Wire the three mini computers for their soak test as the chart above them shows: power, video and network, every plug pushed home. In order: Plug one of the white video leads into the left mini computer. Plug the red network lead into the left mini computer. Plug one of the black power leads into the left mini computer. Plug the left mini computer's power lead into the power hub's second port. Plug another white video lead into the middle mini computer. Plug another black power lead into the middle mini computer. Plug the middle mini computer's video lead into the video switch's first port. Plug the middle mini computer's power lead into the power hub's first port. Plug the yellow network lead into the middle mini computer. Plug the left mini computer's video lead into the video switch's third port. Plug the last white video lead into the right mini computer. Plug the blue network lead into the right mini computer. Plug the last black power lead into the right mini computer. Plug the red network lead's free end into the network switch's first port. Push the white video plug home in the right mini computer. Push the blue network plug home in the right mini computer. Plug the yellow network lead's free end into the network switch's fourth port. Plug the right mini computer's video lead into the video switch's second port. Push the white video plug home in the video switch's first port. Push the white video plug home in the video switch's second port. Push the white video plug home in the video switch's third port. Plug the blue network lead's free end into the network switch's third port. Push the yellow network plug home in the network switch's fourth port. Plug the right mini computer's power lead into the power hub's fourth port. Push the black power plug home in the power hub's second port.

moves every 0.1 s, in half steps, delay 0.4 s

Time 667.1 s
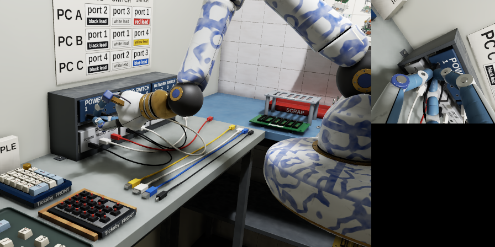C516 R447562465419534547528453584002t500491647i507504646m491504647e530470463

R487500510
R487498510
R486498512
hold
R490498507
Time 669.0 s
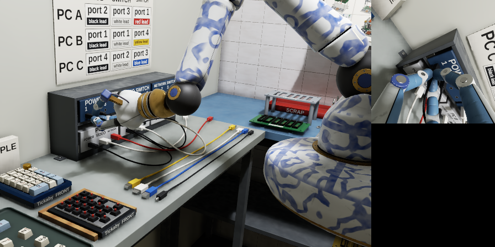C516 R446561466419534547528453584002t500491647i507504646m491504647e530471463

R509498494t500495500i507504500m494504500
R513496492i502501500m498501500
R516494492
hold
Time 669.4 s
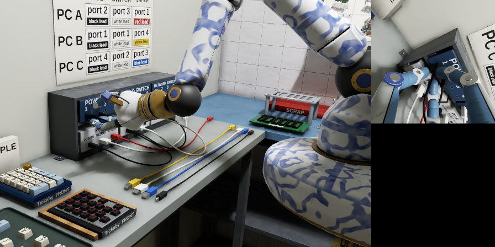C516 R446562466419534547528453584018t500482647i514508646m485508646e530471463

hold
R500500500
hold
R506498499500502500500t500497500i502502500m498502500
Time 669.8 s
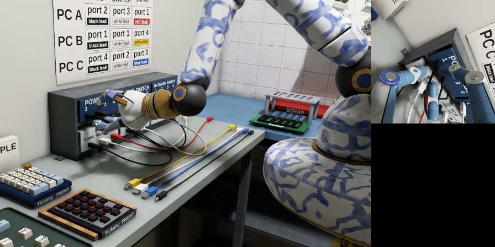C516 R449561464419534547528453584026t500479647i518510647m482510647e530469462

R529492502500510497500t500495500i505503500m496503500
R555484507496522495500
R578478526492536491500
R591480549491548488500
R595482567491550488500
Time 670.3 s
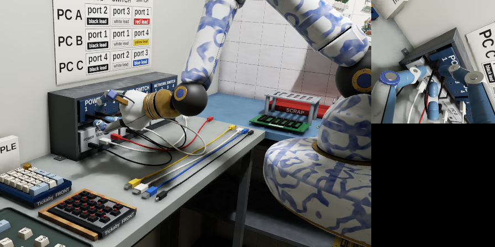C516 R450561464419535548529453583028t500478647i519511647m481511647e531468461

R593486575490546490500e544466511
R590490580489542492500
R589494585489542492500
R588496586490540493500
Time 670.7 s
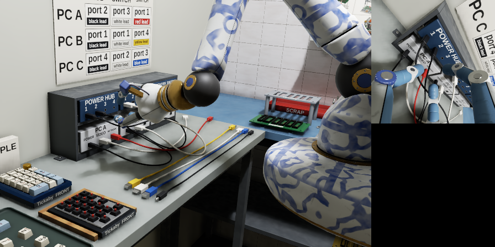C516 R467557471436542565547455576036t500474647i523513647m478513647e539460459

R587498588489538494500
R587502591489538494500
R584504591491536496500
R583508590490536497500
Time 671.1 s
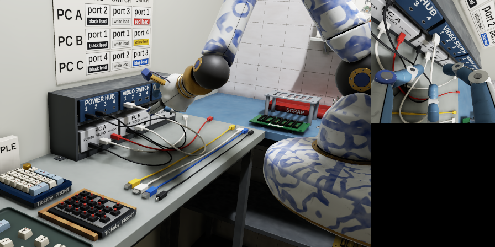C516 R486556488460551576565457563036t500474647i523513647m478513647e549454462

R580510590490538497500e531496528
R580514590488540499500e526502535
R579520592488540499500
R575528589487542500500
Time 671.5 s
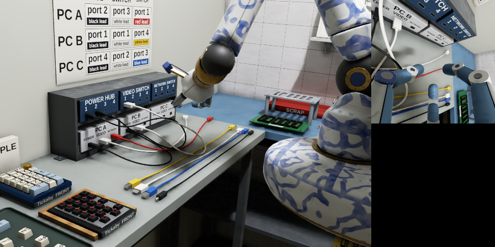C516 R502556505479557580576459550036t500474647i523513647m478513647e556451464

R572536587484546501500
R564548578483550502500
R553558565485552504500
R531560541488546506500
